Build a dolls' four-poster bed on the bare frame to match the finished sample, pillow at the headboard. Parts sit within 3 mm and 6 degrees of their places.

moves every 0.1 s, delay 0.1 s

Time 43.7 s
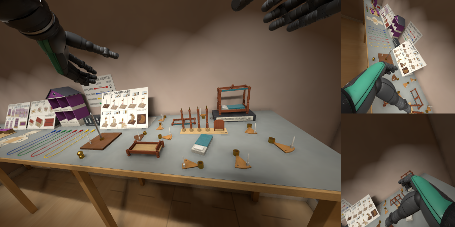C521 R533485300439530574575492565096t515488623i521606624m504606625r487607622l472604602e603530228 L451489341548545575588473461096t515512623i521394624m504394625r487393622l472396602e386506264 E533507

hold
R500498499 L500498499
R499494499e497499503 L499494499e499496500
R499489498e494496504 L499489498e498490500
R498484498e494492502 L498485498e497484498
R499482498501500499500e494488499 L499482498501500500500e497479497
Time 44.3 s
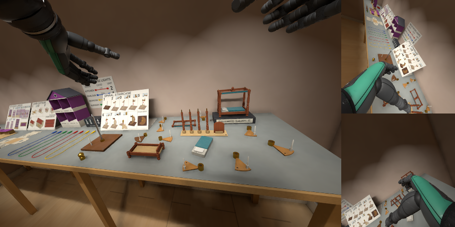C520 R533485301439530574575492565096t515488623i521606624m504606625r487607622l472604602e602532230 L452489342548545575588473460096t515512623i521394624m504394625r487393622l472396602e387508266 E533507

R499478498e493486499 L499478498e497475496
R499475499e492482499 L500474498e498472496
R500475500e492481499 L500474499500500499500e499471496
R500476500e493482498 L500477500e499473496
R500480500e494484496 L500480500e498475496
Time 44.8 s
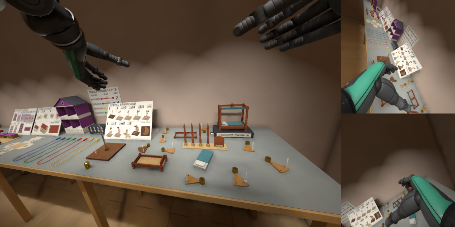C517 R537487306440530574576491565096t515488623i521606624m504606625r487607622l472604602e602538235 L456490348549544575587473460096t515512623i521394624m504394625r487393622l472396602e390508271 E533507

R500481500e495484495 L500481500e498475497
R500478500e494482496 L500478500e498473496
R500477500e494481496 L500477500e499472496
R500479500e495482495 L500479500e498474497
R500480500e495482496 L500479500e499474497
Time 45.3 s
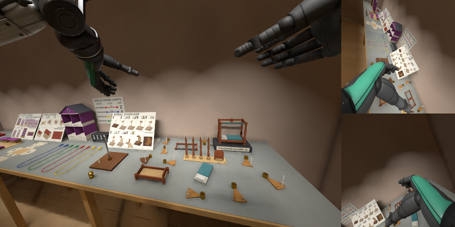C514 R541489312440530575576491564096t515488623i521606624m504606625r487607622l472604602e603543239 L460493354549544575587473459096t515512623i521394624m504394625r487393622l472396602e393508275 E533507

R501480500e495482496 L500479500e499475497
R501479500e495482497 L500478500e499475497
R501479500e495482497 L500479500e499475497
R500478500e495481498 L500479500e500474497
R500479500e495481498 L500480500e500475498
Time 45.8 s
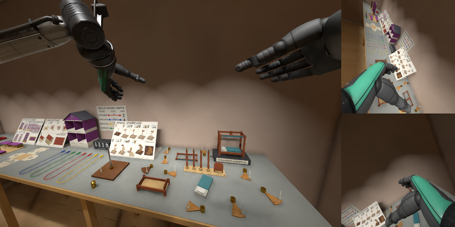C512 R545492317441530575576491564096t515488623i521606624m504606625r487607622l472604602e603546241 L464495359549544575587473459096t515512623i521394624m504394625r487393622l472396602e396508278 E533507

R500479501e495481498 L500479500e500475498
R501480501e495482498 L500479501e500475498
R501479501e495482499 L501479501e500475499
R500479500e495481499 L501479500e500475499
R500479500e495481499 L500479500e500475499
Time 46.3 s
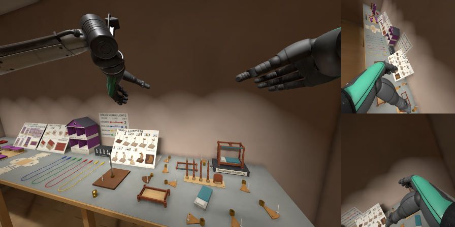C510 R547493321441530575576491564096t515488623i521606624m504606625r487607622l472604602e603550244 L467497363549544575587473459096t515512623i521394624m504394625r487393622l472396602e398507281 E533507

R501478500499500500500e495481499 L500478500e500475499
R501478501e495480500 L500478501e501475500
R500479501e495481500 L500478501499500501500e501476500
R500480501e496483500 L500479501e501477500
R501480501e495484501 L501480500500500500500e500478500
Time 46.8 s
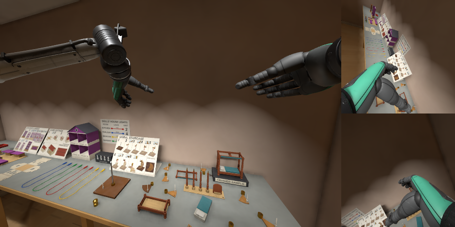C509 R549494324441530574576491564096t515488623i521606624m504606625r487607622l472604602e603552247 L469498366549545575587473459096t515512623i521394624m504394625r487393622l472396602e400507284 E533507

R501480501e495484501 L501480500e499478500
R500481500e495484501 L500481500e499478501
R500484500500500501500e495486501 L500484500e498480502
R500487500e495490502 L500488500e498484502
R500492501e495495503 L500491501e499490502
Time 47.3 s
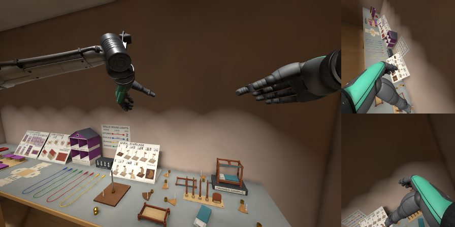C508 R551497327440530575576492564096t515488623i521606624m504606625r487607622l472604602e601556249 L470500368549545575587473459096t515512623i521394624m504394625r487393622l472396602e401508286 E533507

R500496501e495500504
Re496501504
hold
hold
hold
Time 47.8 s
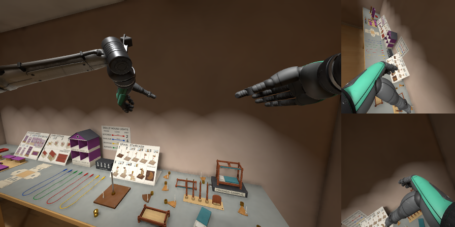C508 R551497327440530574576492564096t515488623i521606624m504606625r487607622l472604602e600557251 L470501369549545575587473459096t515512623i521394624m504394625r487393622l472396602e401507286 E533507

R500499499
B502500502
B506501507
B511503514
B517505520
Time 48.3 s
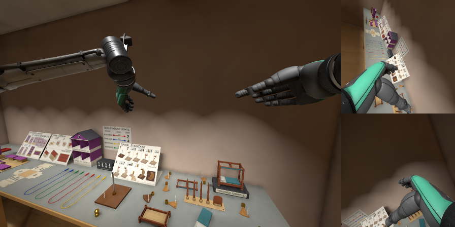C507 R551497327440530575576492564096t515488623i521606624m504606625r487607622l472604602e600557251 L470501369549544575587473459096t515512623i521394624m504394625r487393622l472396602e401507287 E533507

B523506527
B527507533
B531508538
B535510542
B539511546
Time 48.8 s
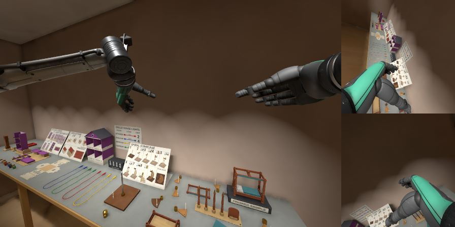C508 R551497327440530575576492564096t515488623i521606624m504606625r487607622l472604602e599557248 L470501369549545575587473459096t515512623i521394624m504394625r487393622l472396602e401507286 E533507

B541511549
B543512552
B544513553
B544513553
B543512553
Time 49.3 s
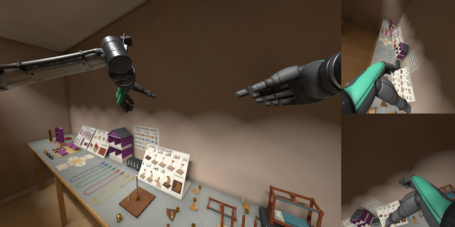C508 R551497327440530575576492564096t515488623i521606624m504606625r487607622l472604602e599557246 L470501369549545575587473459096t515512623i521394624m504394625r487393622l472396602e401507286 E533507

L499499499 B542512551
B541511549
B538510546
B535509542
B531509537
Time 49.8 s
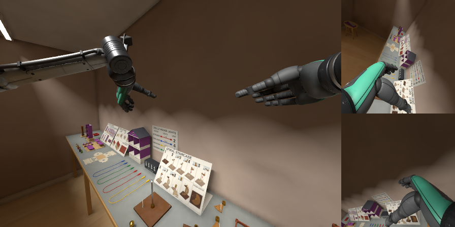C508 R551497327440530574576492564096t515488623i521606624m504606625r487607622l472604602e599557247 L470501369549545575587473459096t515512623i521394624m504394625r487393622l472396602e401507286 E533507

B527507532
B521506526
B516504519
B511503513
hold
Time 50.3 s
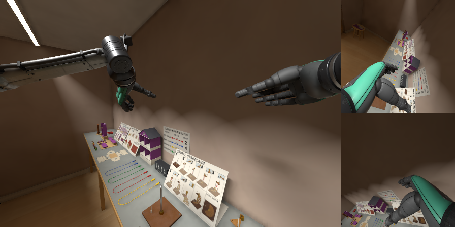C508 R551497327440530574576492564096t515488623i521606624m504606625r487607622l472604602e599557249 L470501369549545575587473459096t515512623i521394624m504394625r487393622l472396602e401507286 E533507

hold
hold
hold
hold
hold
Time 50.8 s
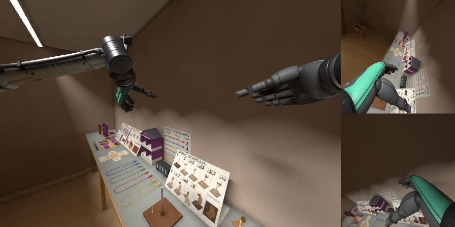C508 R551497327440530575576492564096t515488623i521606624m504606625r487607622l472604602e600557251 L470501369549545575587473459096t515512623i521394624m504394625r487393622l472396602e401507287 E533507

hold
hold
hold
hold
E492512
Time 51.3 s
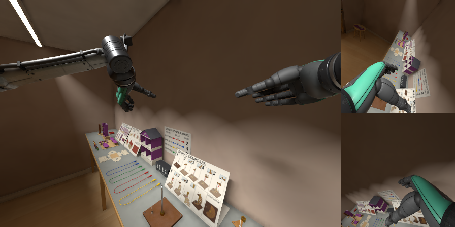C508 R551497327440530575576492564096t515488623i521606624m504606625r487607622l472604602e600557251 L470501369549545575587473459096t515512623i521394624m504394625r487393622l472396602e401507286 E533507

E475537
E452571
E429604
E412630
E403643
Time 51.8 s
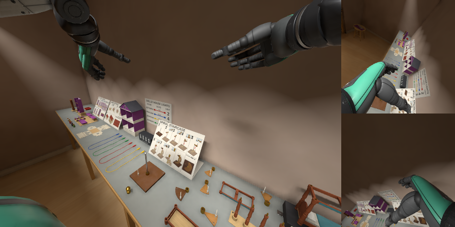C525 R530491335427530561562492578096t515488623i521606624m504606625r487607622l472604602e593551270 L443494360533545583594473477096t515512623i521394624m504394625r487393622l472396602e391500265 E521524

E404643
E413629
E430603
E454567
hold
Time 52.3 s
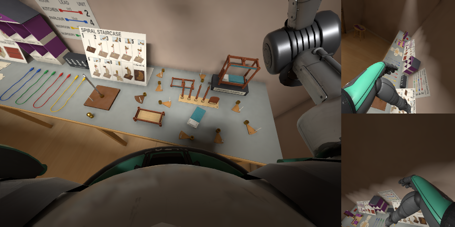C564 R480477344407530522521492597096t515488623i521606624m504606625r487607622l472604602e565537314 L390481328493545589594473521096t515512623i521394624m504394625r487393622l472396602e386487220 E495563

hold
hold
hold
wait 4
Ri501500500r500487501l500497502
Ri502500500m501500500r500460494l502476507
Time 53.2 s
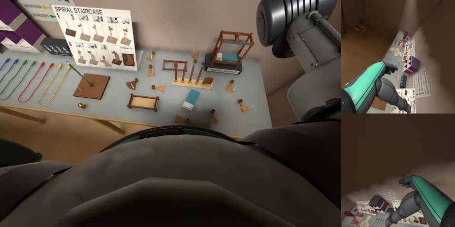C568 R474476344406530517516492598096t515488623i521606624m504606625r487607622l472604602e560536318 L385480323488545589593473526096t515512623i521394624m504394625r487393622l472396602e387486215 E492568

Ri502500500m502500500r502439468l506444494
Rm502500500r503450451l507439465
Rr502476457l504462454
Rr501495478l501491465
Rr500499494l500501488
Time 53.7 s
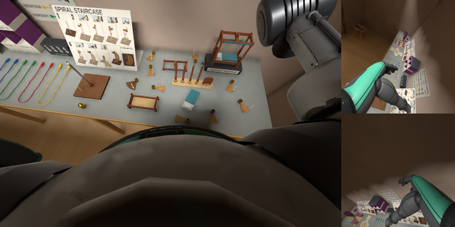C568 R474476344406530517516492598096t515488623i523606624m506606625r490540577l479537575e560536318 L385480323488545589593473526096t515512623i521394624m504394625r487393622l472396602e387486215 E492568

Rt500501500i501497501m500499500r500500494l501501495
R502506500501500497500t500506501i500492501m500493500
R506514501502499494500t500510501m500490500
R510523502504499490500t500508501i500495500m500495500
R514531502506498486500t500503501i500499500
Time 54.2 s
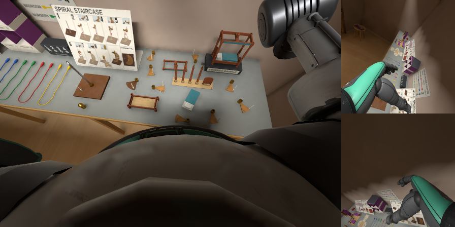C568 R475479344407534517515490598090t515494624i523598626m506600625r490540566l479539560e562537318 L385480323488545589593473526096t515512623i521394624m504394625r487393622l472396602e387486215 E492568

R515537502507498483500t500510501i500494501m500495500r500501499l500501499
R515539502506498482500t500501500i500499500m500497500r500501500l500501500
R515539502506498482500t500508500i500496500m500496500r500500499l500500499
R515539502507498482500t500495499i500502499m500501500r500500501l500500501
R515540502507498482500
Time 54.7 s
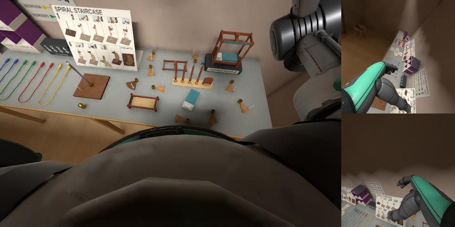C568 R483499345420557520507476597078t515502625i523594626m506595625r490540566l479539559e574544315 L385480323488545589593473526096t515512623i521394624m504394625r487393622l472396602e387486215 E492568

R515540503507498481500e527507488
R515540503507498481500t500498500
R516540502506498482500
R516541501506497482500
R515542502506497482500
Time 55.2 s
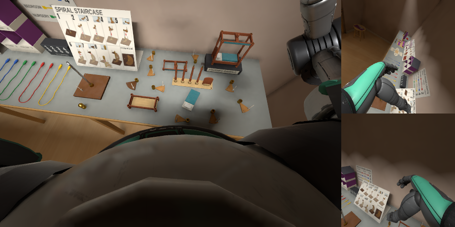C568 R491521347441577526493463593083t515498624i523596625m506596625r490540567l478539560e587549308 L385480323488545589593473526096t515512623i521394624m504394625r487393622l472396602e387486215 E492568

R516545501506497482500
R517548500505495483500
R518550498504494484500
R518551497503493485500e528503475
R518552496501491487500
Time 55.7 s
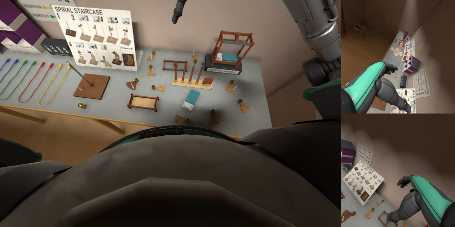C568 R501546347465589531473459587083t515498625i523596625m506596625r490540567l478539560e600553298 L385480323488545589593473526096t515512623i521394624m504394625r487393622l472396602e387486215 E492568

R518552495498490489500
R518552493496489491500
R517551492495488493500
R517551491493487495500
R517552490491486497500
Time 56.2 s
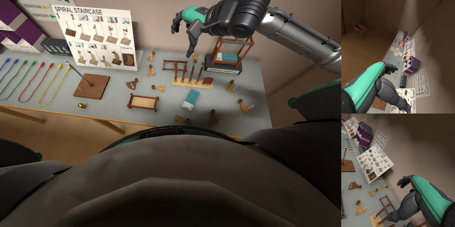C568 R511573344477595523450469581083t515498625i523596625m506596625r490540567l478539560e613552283 L385480323488545589593473526096t515512623i521394624m504394625r487393622l472396602e387486215 E492568

R517552490491485498500
R517551490490485497500
R517551490490486497500
R517551489490486497500
R517552489491486497500
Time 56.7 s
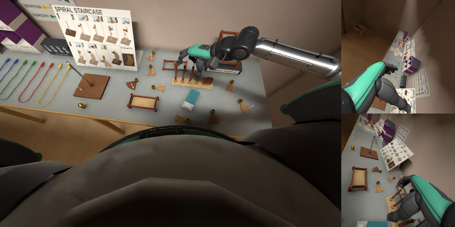C568 R519601337480598501429485569083t515498625i523596625m506596625r490540567l478539560e618549275 L385480323488545589593473526096t515512623i521394624m504394625r487393622l472396602e387486215 E492568

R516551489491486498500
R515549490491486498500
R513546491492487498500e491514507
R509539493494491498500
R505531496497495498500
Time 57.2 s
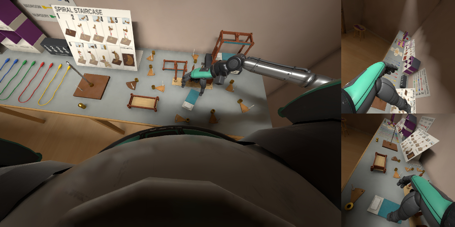C568 R527627331486597480414498551083t515498625i523596625m506596625r490540567l478539560e615555276 L385479323488545589593473526096t515512623i521394624m504394625r487393622l472396602e387486215 E492568

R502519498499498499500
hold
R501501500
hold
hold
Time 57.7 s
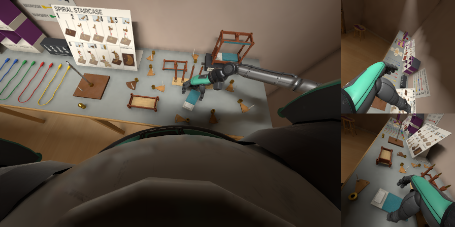C568 R529636330488597477412500547083t515498625i523596625m506596625r490540567l478539560e613559277 L385479323488545589593473526096t515512623i521394624m504394625r487393622l472396602e387486215 E492568

hold
R507499494500502500500
R515499488500504500500
R518499486500505501500
R516499487501504501500
